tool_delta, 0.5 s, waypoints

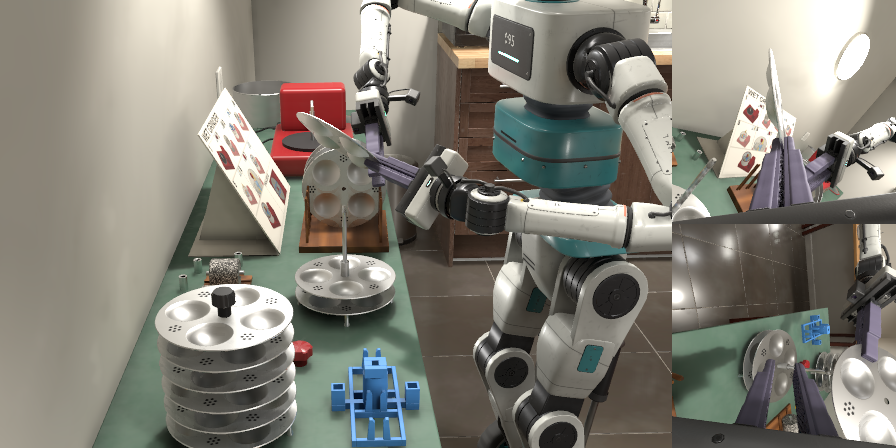R 71 503 1481, 0 57 -82, -24 -80 -55, 24. L 61 433 1344, -63 -6 78, 55 -74 39, 2. Base. Camera 1495, -1 38 93, 100 2 0

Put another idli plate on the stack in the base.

R454488389558499486500 L488484475516529440498
